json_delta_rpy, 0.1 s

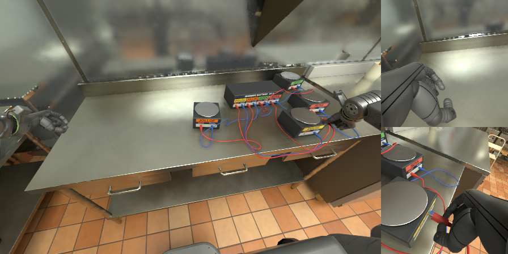R 458 -679 143, 39 12 -91, -1 -99 -14, 3, tips 16 28 90, 15 48 92, 6 38 52, -9 37 47, -18 35 43. L 561 362 208, 20 -51 -84, -94 -34 -2, 9, tips 14 -24 91, 14 -55 92, 5 -36 62, -8 -34 56, -18 -33 50. Base. Head -10 45. Camera 132 -15 560, 70 -12 -71, -17 -98 0

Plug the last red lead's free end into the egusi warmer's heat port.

{"right": {"position": {"x": 0.2, "y": -0.7, "z": -22.0}, "rotation": {"roll": 0.1, "pitch": 0.2, "yaw": -0.1}, "grip": 0.00, "thumb": {"thumb_x": 0.1, "thumb_y": 0.9, "thumb_z": -0.9}, "index": {"index_x": 0.0, "index_y": -1.0, "index_z": -1.0}}}
